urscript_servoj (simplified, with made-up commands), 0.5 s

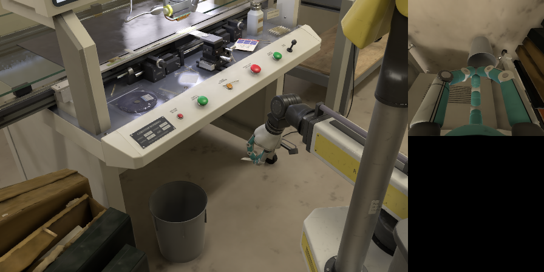R joints -25 5 2 10 -72 -92, 505 260 575, 20 28 -94, -44 88 17, 5, tips 0 -10 145, 9 6 145, -9 5 144. Torso joints 325. Camera -555 480 1432, 82 -4 -58, -6 -100 -3
servoj([-0.4398, 0.005, 0.002, 0.1765, -1.2614, -1.5996])
rq_move(247)
set_thumb([0.000, -0.010, 0.145])
set_index([0.009, 0.006, 0.145])
set_middle([-0.009, 0.005, 0.144])
set_torso([0.325])

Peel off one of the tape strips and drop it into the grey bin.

servoj([-0.4435, 0.007, 0.004, 0.1671, -1.2739, -1.5934])
rq_move(248)
set_index([0.009, 0.005, 0.144])
set_torso([0.267])
